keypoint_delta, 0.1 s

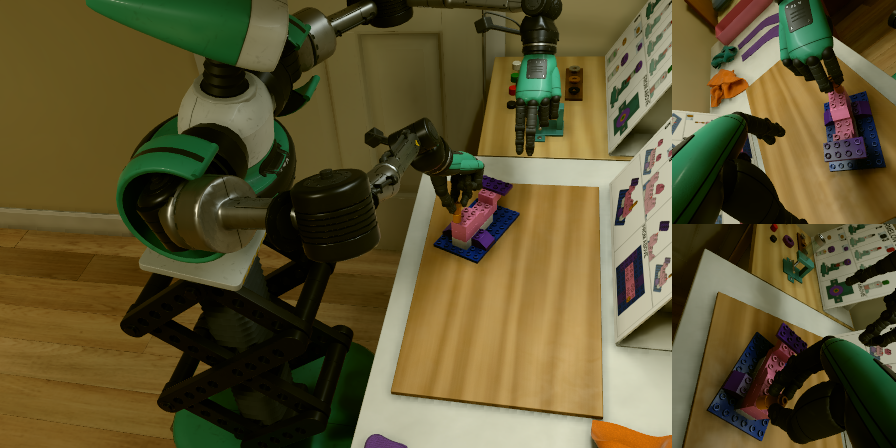R 99 866 1055, 7 99 -8, 63 2 78, 7, tips 15 35 124, 24 55 125, 6 60 125, -10 43 56, -22 42 51. L 246 802 1166, 0 100 0, 25 0 97, 96, tips 16 12 123, 24 -106 124, 6 -106 125, -10 -40 66, -21 -39 59. Base. Camera 1743, -9 64 76, 99 14 0

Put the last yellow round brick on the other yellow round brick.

R492503510518496488509496477t500508498i499498499m500494497r500500500l500500500 L500500500t500500500i500500500r500500500l500500500
